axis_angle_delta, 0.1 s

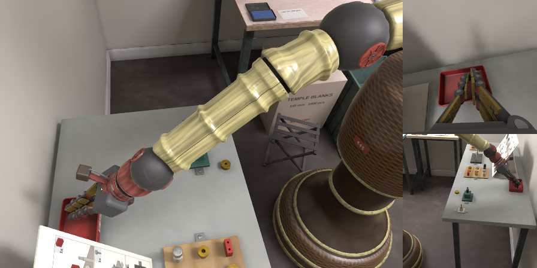R 1015 -39 44, 66 -24 -71, -34 -94 -1, 5. Camera 869 346 748, -24 -57 -79, -94 34 4

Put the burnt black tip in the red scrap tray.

position: -0.1 0.0 -0.2; rotation: 0.47 0.88 0.06 0.2; gripper: 1.9
